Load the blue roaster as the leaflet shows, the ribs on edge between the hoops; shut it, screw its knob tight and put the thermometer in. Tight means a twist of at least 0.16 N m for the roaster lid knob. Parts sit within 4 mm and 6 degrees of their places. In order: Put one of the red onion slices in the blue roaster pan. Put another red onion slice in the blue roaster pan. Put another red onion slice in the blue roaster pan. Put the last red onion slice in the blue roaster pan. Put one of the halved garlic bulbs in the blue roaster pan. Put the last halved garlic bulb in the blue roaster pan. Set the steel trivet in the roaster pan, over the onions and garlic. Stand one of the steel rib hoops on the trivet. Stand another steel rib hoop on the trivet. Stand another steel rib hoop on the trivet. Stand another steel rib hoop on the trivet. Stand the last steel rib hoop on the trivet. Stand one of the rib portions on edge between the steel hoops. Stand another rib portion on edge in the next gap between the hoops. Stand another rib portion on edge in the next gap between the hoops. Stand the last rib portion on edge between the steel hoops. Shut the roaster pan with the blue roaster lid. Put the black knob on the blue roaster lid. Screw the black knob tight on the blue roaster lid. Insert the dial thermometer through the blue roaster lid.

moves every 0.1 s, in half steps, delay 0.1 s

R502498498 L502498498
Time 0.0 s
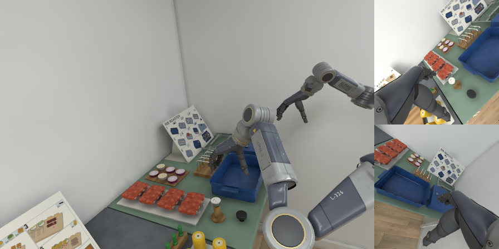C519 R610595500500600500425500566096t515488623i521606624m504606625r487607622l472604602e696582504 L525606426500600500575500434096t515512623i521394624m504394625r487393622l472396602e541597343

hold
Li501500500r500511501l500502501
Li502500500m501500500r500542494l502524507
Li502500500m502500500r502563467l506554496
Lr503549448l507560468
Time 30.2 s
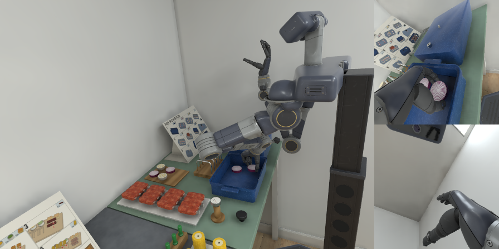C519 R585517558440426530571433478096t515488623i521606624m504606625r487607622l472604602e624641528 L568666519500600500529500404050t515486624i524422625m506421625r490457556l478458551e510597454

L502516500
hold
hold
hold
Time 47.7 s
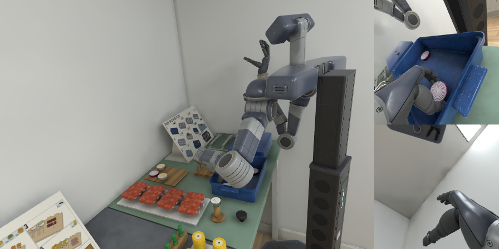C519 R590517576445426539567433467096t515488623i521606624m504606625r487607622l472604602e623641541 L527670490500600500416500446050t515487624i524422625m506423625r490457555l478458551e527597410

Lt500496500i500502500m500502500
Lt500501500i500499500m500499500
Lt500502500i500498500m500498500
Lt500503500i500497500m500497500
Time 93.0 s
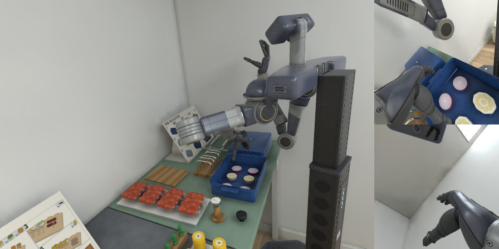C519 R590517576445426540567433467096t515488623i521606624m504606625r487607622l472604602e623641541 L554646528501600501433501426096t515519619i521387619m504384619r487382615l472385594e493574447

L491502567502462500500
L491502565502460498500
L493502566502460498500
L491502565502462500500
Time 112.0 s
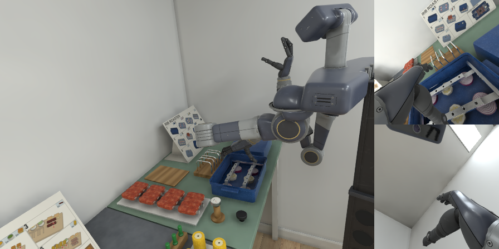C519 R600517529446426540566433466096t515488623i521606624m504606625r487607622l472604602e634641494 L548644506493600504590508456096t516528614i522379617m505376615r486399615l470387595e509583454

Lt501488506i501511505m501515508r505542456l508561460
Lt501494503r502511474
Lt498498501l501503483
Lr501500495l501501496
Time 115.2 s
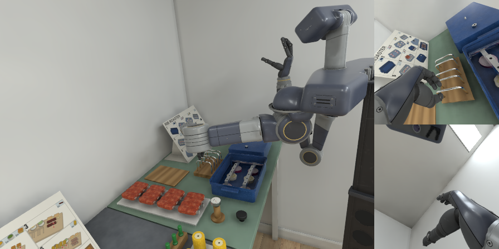C519 R600517529446426540566433466096t515488623i521606624m504606625r487607622l472604602e634641494 L499644529500600500479500402015t515468625i524438625m506438625r490460566l478461559e500574429

hold
hold
hold
L502498500
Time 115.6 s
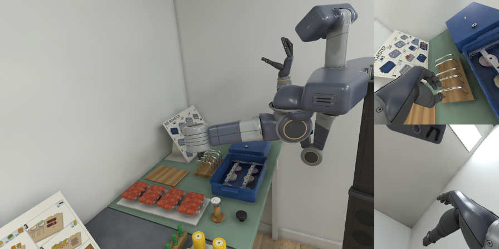C519 R600517529446426540566433466096t515488623i521606624m504606625r487607622l472604602e634641494 L499644529500600500480500402015t515468625i524438625m506438625r490460566l478461559e501574429

L504498500
hold
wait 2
L515508495
L523520492
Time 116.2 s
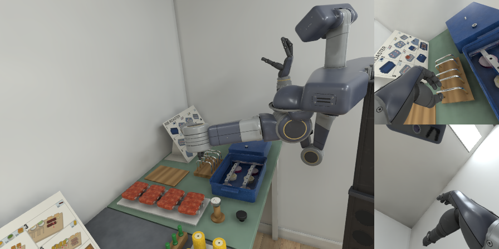C519 R600517529446426540566433466096t515488623i521606624m504606625r487607622l472604602e634641494 L500644529500600500480500402015t515468625i524438625m506438625r490460566l478461559e501574429

L519524494
L508524497
L502524500
L502526500
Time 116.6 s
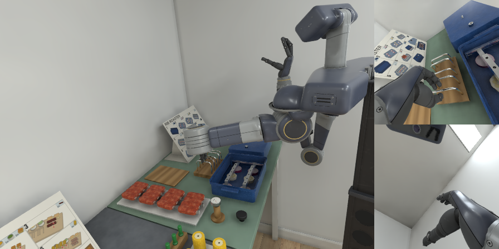C519 R600517529446426540566433466096t515488623i521606624m504606625r487607622l472604602e634641494 L502650528500600500480500402015t515468625i524438625m506438625r490460566l478461559e501578429

L502522498
L502518498e501506506
L502510500e501502506
hold
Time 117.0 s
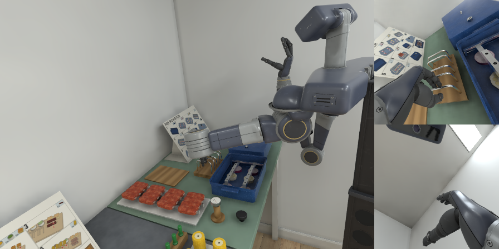C519 R600517529446426540566433466096t515488623i521606624m504606625r487607622l472604602e634641494 L502655528500600500479500402015t515468625i524438625m506438625r490460566l478461559e501580430

hold
L502498498
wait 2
Lt500494500i500505500m500505500
hold
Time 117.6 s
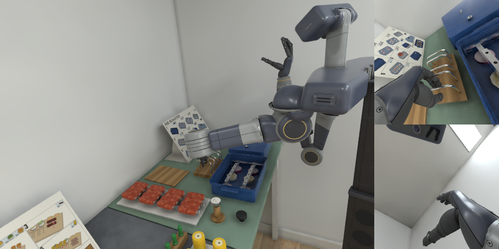C519 R600517529446426540566433466096t515488623i521606624m504606625r487607622l472604602e634641494 L502655528500600500480500402015t515468625i524438625m506438625r490460566l478461559e501580429

Lt500494500i500506500m500506500
Lt500494500i500506500m500506500
Lt500495500i500506500m500506500
Lt500497499i499503499m500502499
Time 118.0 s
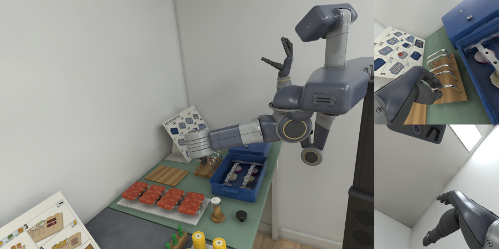C519 R600517529446426540566433466096t515488623i521606624m504606625r487607622l472604602e634641494 L502655528500600500480500402000t515460625i524446626m506446626r490460566l478461559e501580429

L502496498t500493497i499504498m500504498r500500498l501500499
L500490496t501490497i499505498m500504498r500500497l501500497
L500484496t500495498i499503499m500503499r500500497
L502480496t500496499m500502499r500500497l500500497
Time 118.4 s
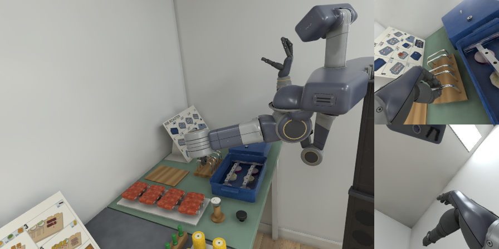C519 R600517529446426540566433466096t515488623i521606624m504606625r487607622l472604602e634641494 L502654527500600500480500402000t515457624i524449625m506448625r490460564l479461557e501579429

L502478498t501493498i499504499m500504499r500500497
L502478500t501492497m499504498r500500497l500499498
L502472500r500500497l501499498
L502462498t501492497l501499498
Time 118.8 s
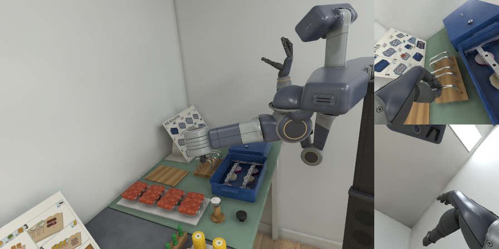C519 R600517529446426540566433466096t515488623i521606624m504606625r487607622l472604602e634641494 L502649527500600500480500402000t515457624i524449626m506449625r490460560l479460554e501576428

L504452498r500499497l500499498e498470498
Re498500502 L510444499e498462498
L525446495l500499498e499460494
L543454490r500499499l500499499
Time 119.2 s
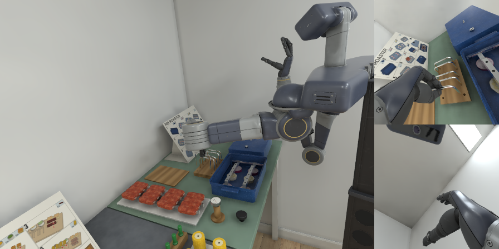C519 R600518529446426540566433466096t515488623i521606624m504606625r487607622l472604602e634641494 L503639527500600500480500402000t515457624i524449626m506449625r490459557l479459552e500568426

L559464490
L576478486500498500500r499499499
L588484483r499499499e506448503
L599488480500498500500r500499499
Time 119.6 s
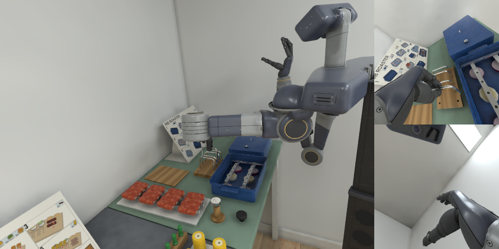C519 R600517529446426540566433466096t515488623i521606624m504606625r487607622l472604602e634641494 L517632524500600500481500402000t515457624i524449626m506449625r490458556l478458551e501558425

L605486481
L605486479r500499500e512456521
L603486480500498498500e509476525
L596488482e509486531
